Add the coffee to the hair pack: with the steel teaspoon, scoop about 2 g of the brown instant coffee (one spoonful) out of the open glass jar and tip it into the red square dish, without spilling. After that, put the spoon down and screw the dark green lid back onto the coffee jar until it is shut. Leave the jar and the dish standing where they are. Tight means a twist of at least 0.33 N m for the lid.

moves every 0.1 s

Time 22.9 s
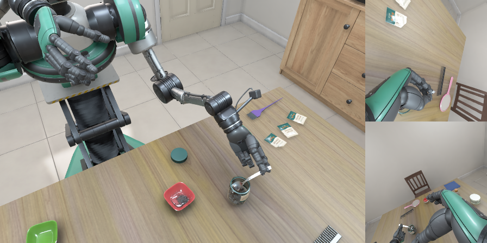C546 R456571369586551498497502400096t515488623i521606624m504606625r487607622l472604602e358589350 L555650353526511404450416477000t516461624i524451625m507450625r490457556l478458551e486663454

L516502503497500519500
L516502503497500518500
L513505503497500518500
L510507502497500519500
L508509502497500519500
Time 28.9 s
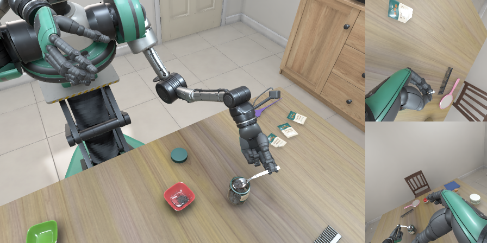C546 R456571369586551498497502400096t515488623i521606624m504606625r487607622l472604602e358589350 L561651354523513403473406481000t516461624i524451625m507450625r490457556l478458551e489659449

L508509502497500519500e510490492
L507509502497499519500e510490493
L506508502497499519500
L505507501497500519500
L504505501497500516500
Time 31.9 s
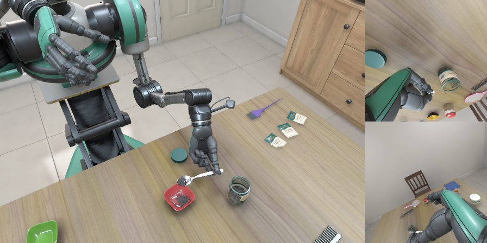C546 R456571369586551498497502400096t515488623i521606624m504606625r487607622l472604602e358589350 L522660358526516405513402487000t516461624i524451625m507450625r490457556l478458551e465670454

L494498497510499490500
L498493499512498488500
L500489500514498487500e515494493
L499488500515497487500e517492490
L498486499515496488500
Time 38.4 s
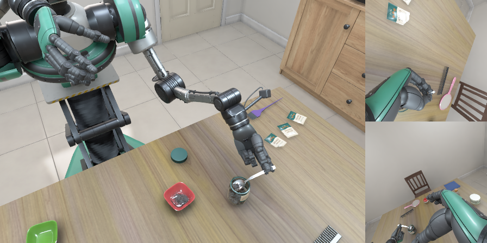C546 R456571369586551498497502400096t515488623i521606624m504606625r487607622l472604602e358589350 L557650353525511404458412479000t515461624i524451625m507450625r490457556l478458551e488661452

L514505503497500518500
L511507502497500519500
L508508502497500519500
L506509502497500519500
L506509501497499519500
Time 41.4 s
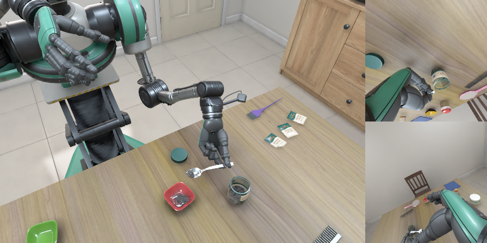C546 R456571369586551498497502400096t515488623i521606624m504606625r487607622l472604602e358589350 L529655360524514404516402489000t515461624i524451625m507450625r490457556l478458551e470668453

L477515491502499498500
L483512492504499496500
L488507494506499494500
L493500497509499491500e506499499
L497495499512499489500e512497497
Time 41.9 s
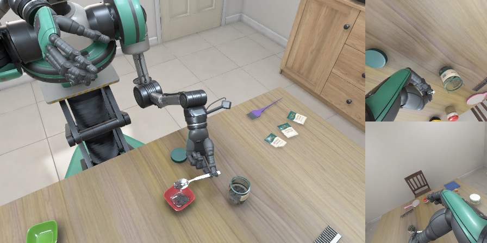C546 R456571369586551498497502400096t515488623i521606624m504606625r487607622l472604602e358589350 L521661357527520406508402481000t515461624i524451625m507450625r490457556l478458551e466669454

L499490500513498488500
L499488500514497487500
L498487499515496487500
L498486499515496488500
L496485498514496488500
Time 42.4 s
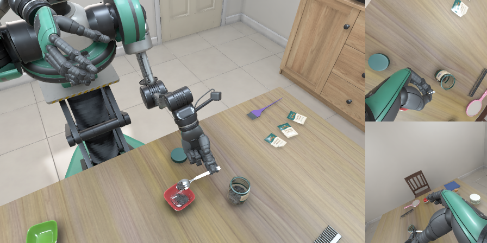C546 R456571369586551498497502400096t515488623i521606624m504606625r487607622l472604602e358589350 L520656357538535415488410458000t515461624i524451625m507450625r490457556l478458551e472666448

L495486498514495488500
L494486497515494488500t507465481m497518489e511486482
L493487497514493489500
L491487497514492489500e500487479
L490488496513492489500e489489476
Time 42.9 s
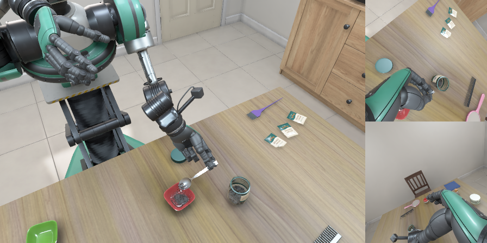C546 R456571369586551498497502400096t515488623i521606624m504606625r487607622l472604602e358589350 L518649356555545430478427435000t516461624i524451625m507450625r490457556l478458551e476659439

L489488495513492488500e475490475
L489489495512492489500e467491476
L490490496511493491500e470491480
L492491497508495492500e480493486
L496489497503499495500e493495494
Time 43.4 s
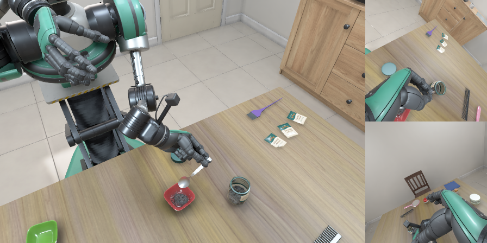C546 R456571369586551498497502400096t515488623i521606624m504606625r487607622l472604602e358589350 L514644355571546447476446419000t516461624i524451625m507450625r490457556l478458551e463654428

L499488497498503497500e504498499
L502485497495506499500e512500503
L503485497494507500500e515501504
L503487498494506500500e514500504
L502490498496505500500e511500504
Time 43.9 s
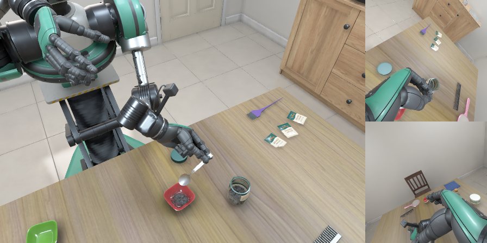C546 R456571369586551498497502400096t515488623i521606624m504606625r487607622l472604602e358589350 L514637353568541439468441426000t516461624i524451625m507450625r490457556l478458551e468654429

Le506500502
L500498500499501500500
hold
hold
L503502503500500502500
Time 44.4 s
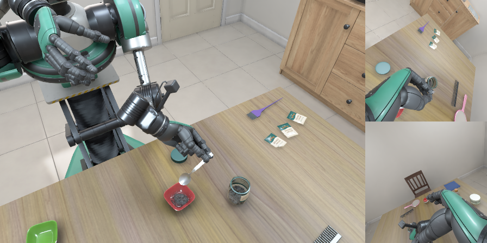C546 R456571369586551498497502400096t515488623i521606624m504606625r487607622l472604602e358589350 L514636353566539436466440428000t516461624i524451625m507450625r490457556l478458551e470654429

L508505507500501505500e506502504
L514509512501502508500e508504508
L520513516501502511500
L526518521501503514500
L530522525502504516500
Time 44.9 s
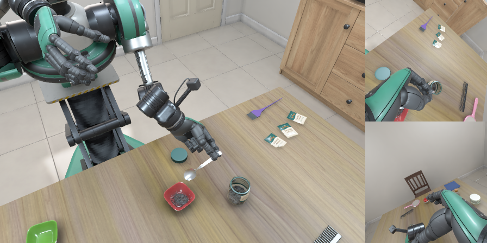C546 R456571369586551498497502400096t515488623i521606624m504606625r487607622l472604602e358589350 L522642359557550435473436428000t516461624i524451625m507450625r490457556l478458551e472656433

L532523527502504518500e501506508
L533523527502504518500e497503502
L532523526501504518500e495499497
L533524526502503518500e497495492
L532524526502503518500e498490487
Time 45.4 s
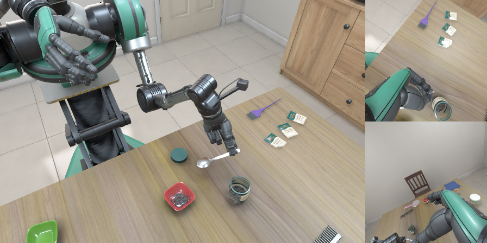C546 R456571369586551498497502400096t515488623i521606624m504606625r487607622l472604602e358589350 L538654372534566433489432428000t516461624i524451625m507450625r490457556l478458551e472657434

L530524525502504517500e502487484
L526525521501503516500e506487487
L520527516501502515500e511489492
L515526511501501512500e513494500
L509524507501501509500e513499506
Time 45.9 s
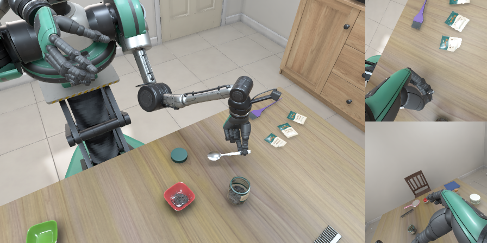C546 R456571369586551498497502400096t515488623i521606624m504606625r487607622l472604602e358589350 L550668382511573433504432426000t516461624i524451625m507450625r490457556l478458551e476652429

L505519504501500506500e510503508
L502515502500500504500e507504508
L501509501e504504507
L500505500t504473487i495514493m498514491e503503506
Lt501490497i498505498m499505498e502502504
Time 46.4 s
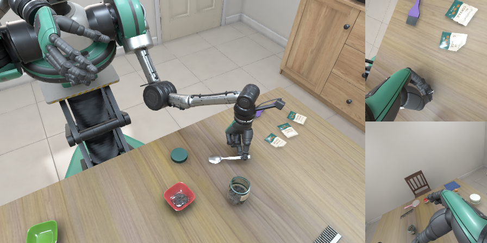C546 R456571369586551498497502400096t515488623i521606624m504606625r487607622l472604602e358589350 L551675383505574433508433426000t516461624i524451625m507450625r490457556l478458551e479653433

Lt500501500i500499500m500499500
Lt500501500i500499500
Lt500501500i500498500m500498500
Lt500501500i500498500m500498500
Lt500505500i500492500m500493500r500501501l500501501
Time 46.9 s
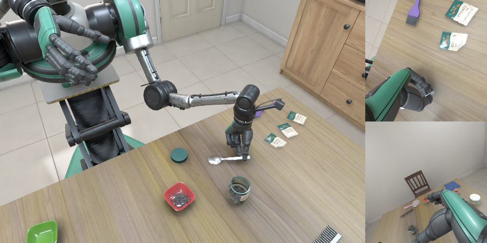C546 R456571369586551498497502400096t515488623i521606624m504606625r487607622l472604602e358589350 L551676383506574433507433426001t515464625i524448625m506447625r490457556l478458551e480653433

Lt500508499i500489500m500490499r500500503l500500503
Lt500506500i500491500m500492500r500501504l501502505
Lt500501500r500503504l501501503
Lr500503504l501502504
Lr500502504l500501504
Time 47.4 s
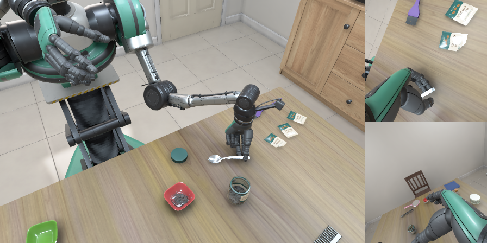C546 R456571369586551498497502400096t515488623i521606624m504606625r487607622l472604602e358589350 L551676383506574433507433426017t515469624i524438625m507438625r490460562l478460556e480653433

Lr500500502l501501503
Lr500500502l500500502
hold
Lr500499502
Rr500499500
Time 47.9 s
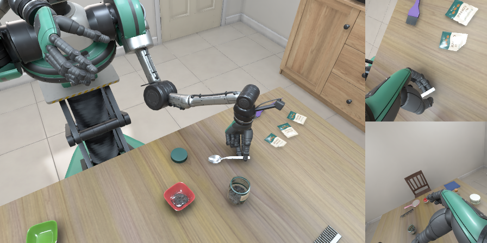C546 R456571369586551498497502400096t515488623i521606624m504606625r487607622l472604602e358589350 L551676383506574433507433426016t515469624i524438625m507438625r490461565l478461560e480653433

Ri501500500m501500500r500480501l501492504
Ri502500500m502500500r501448487l503463506
Ri502500500r502438457l507439486
Rr502459447l506447460
Rr502486461l505474456
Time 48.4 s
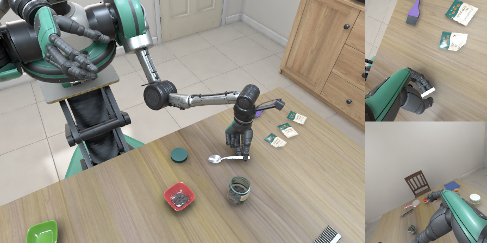C546 R456571369586551498497502400096t515488623i523605624m506606625r489544594l476551600e358589350 L551676383506574433507433426016t515469624i524438625m507438625r490460566l478461560e480653433

Rr501499488l500496474
Rr500500498l500500492
Rr500500498
Rr500500498l501500498 L500500502
Rr500500498 L500499504
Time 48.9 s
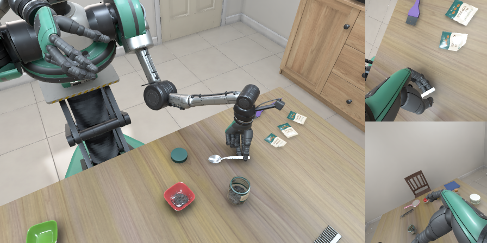C546 R456571369586551498497502400096t515488623i523606624m506606625r490540568l479538563e358589350 L551676383506574433507433426016t515469624i524438625m507438625r490460566l478461560e480653433

Rr500500498l500500498 L499498507e496501498
Rl500500498 L499497509500501500500t500503500i499497500m500497500e490497492
L499492510501504499500t500508500i499491500m500491500e486491482
L499485510502508498500t500502500i500498500m500497500e486485477
Rl500501499 L497481509504512498500t500506500i500495500m500495500e487481476
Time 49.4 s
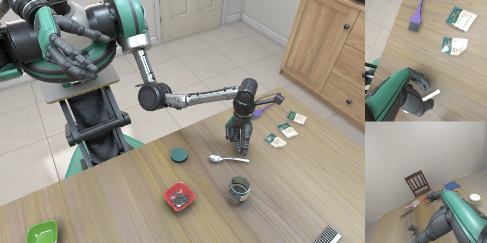C546 R456571369586551498497502400096t515488623i523606624m506606625r490540566l479538560e358589350 L551673388503575434503434425027t515474624i524432625m507432625r490460566l478461560e475651428

R500500500t500503501i500494501m500497500 L495479506505516497500t500509500i500492500m500492500e489481479
R502503498t500505501i500492501m500495500 L492483503505518497500t500515500i500485500m500486500e490487485
R503508496500499500500 L489489500505519497500t500517500i500483500m500483500e490494491
R506514493500498499500t500505501m500495500 L487494497505519497500t500518500i500483500m500482500e490498495
R509520490500498499500t500505501i500498500m500498500 L486495495505519497500t500514500i500487500m500486500e490500498
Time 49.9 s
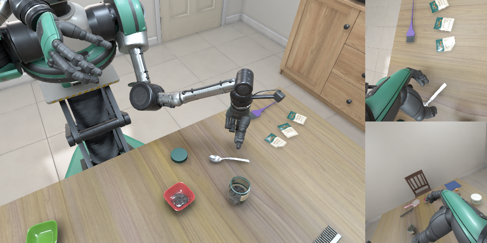C546 R458574367586551499498502400091t515493624i523597625m506601625r490540566l479539559e357592349 L546666389488580441476440423065t515493625i524413626m507413626r490460566l478461560e469645421

R512526486500497499500t500513502i500494501m500494500r500501498l500500498 L485496495505519497500e490502499
R514530484500497499500t500502500i501500500m500499500r500501500l500499500 L486495496505519497500e490502499
R514532483500497499500t500497499i501503500m500499500r500500501l500500501 L486496496505519497500e490503500
R514531483499497498500t500494499 L486495496505519497500e491503501
R514532483499496498500 L485496496505519497500e491504502
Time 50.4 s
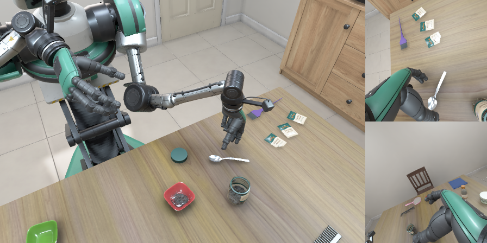C546 R465589359587549503503501400086t515496625i524598626m506598625r490540566l478539560e353602349 L538664388475586456448450431081t515501624i524406626m507405625r490460566l478461560e465646421

R514533484500496499500 L485496496505519497500e491505502
R514532483500497499500 L485496495504519497500e491505502
R515532483500497498500 L486495495504519497500e491504502
R515532483500497498500 L485495496505519497500
R514532483500497498500 L485496496505519497500
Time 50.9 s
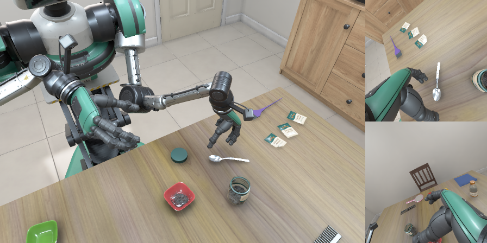C546 R473606351588547509510501400088t515495625i524598626m506598625r490540566l478539560e350612350 L530662386468591473424459449081t515501625i524406626m507405625r490460566l478461560e460649422

R514532483500497499500 L484497496504518497500
R515532483500497499500e500514503 L484496496504518496500
R515532483500497498500e501512503 L482497497503518495500e491512510
R514532484500497498500 L480498499502518494500e491516515
R514532484500497499500 L477501501501518493500e492521521
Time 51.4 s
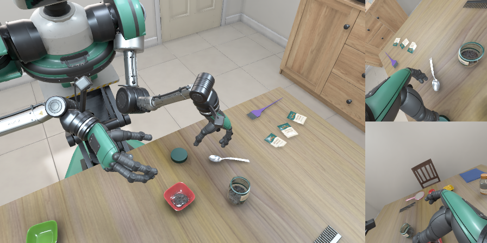C546 R480622342588545514516501401088t515495625i524598626m506598625r490540566l478539560e351620352 L521661385471595490409469474081t515501625i524406626m507405625r490460566l478461560e455654426

R515531485499497499500 L476501501500518492500e494522526
R514530487499497499500 L475502502500517492500e497522529
R514528491500498499500 L475501502500517492500e500521530
R513527494 L475501502500517492500e504519532
R513526496 L475501502500518492500e508518533
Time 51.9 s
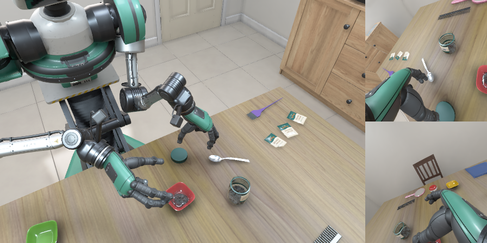C546 R488638336588544518520500402088t515495625i524598626m506598625r490540566l478539560e356626353 L508662386484599498401484504081t515501625i524406626m507405625r490460566l478461560e454665441

R512524498 L475501502499518492500e513515533
R512524500 L476503502499517492500e516514533
R511521500 L479505501500514493500e517510530
R509518499 L483508501500512494500e515507526
R506512499 L489509501500508497500e508504519
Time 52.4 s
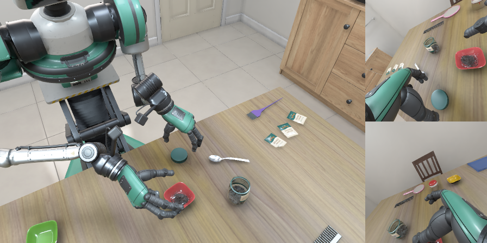C546 R494649335588544518520500402088t515495625i524598626m506598625r490540566l478539560e361632356 L497664386499600500405499532081t515501625i524406626m507405625r490460566l478461560e462671457

R504508500 L495509501
R502503500 L499505500
L500502500500500500500
hold
hold
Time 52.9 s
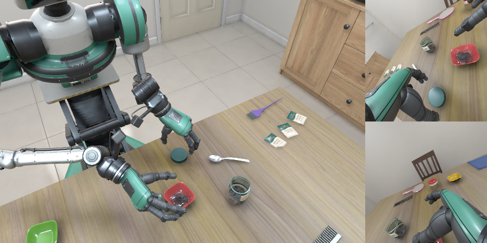C546 R495651335588544518520500402088t515495625i524598626m506598625r490540566l478539560e362633357 L496666387500600500406499535081t515501625i524406626m507405625r490460566l478461560e462672460

hold
hold
L500504501t500496500i500504500m500504500
L500509501t500490501m500505500r500500499l501500499
L500515500t500499500i500501500m500501500r501500500l501500500
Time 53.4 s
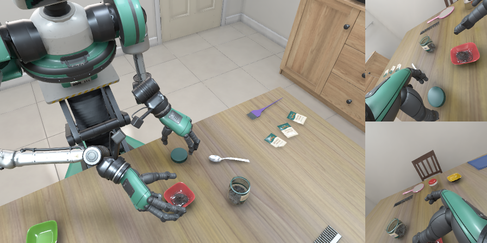C546 R495651335588544518520500402088t515495625i524598626m506598625r490540566l478539560e362633357 L496668387499600500406499535074t515497625i524409626m507408625r490460566l478461560e461672461

L501518500t500497500i500502500m500502500r500500499
L500520500t500485499i499508500m500508499r500500498l500500498
L500518500t500498500i500503500m500503500r499500500l500500501
L500513500t500488499i500507500m500508499r500500499l500500499
L500508500t500508500i501497500m500498501r500500502l500500501
